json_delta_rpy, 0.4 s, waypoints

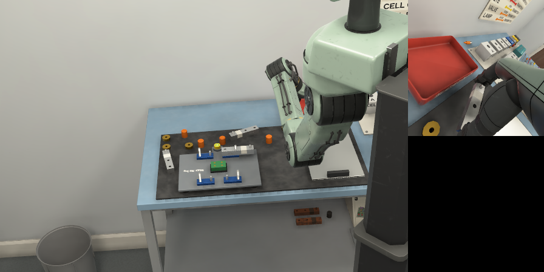R 504 -487 75, 0 0 -100, -39 -92 0, 106, tips 19 -6 149, 31 121 151, 8 118 150, -13 50 70. Base. Camera -501 911 1222, 61 -54 -58, -70 -71 -8

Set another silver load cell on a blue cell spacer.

{"arm": {"position": {"x": 12.7, "y": 76.0, "z": 37.4}, "rotation": {"roll": 0.3, "pitch": -0.1, "yaw": 25.2}, "grip": 0.79, "thumb": {"thumb_x": 1.6, "thumb_y": 29.7, "thumb_z": 2.1}, "index": {"index_x": -0.9, "index_y": -13.1, "index_z": 2.5}, "middle": {"middle_x": -0.1, "middle_y": -10.2, "middle_z": 0.5}, "ring": {"ring_x": 0.0, "ring_y": 0.9, "ring_z": -2.4}}}
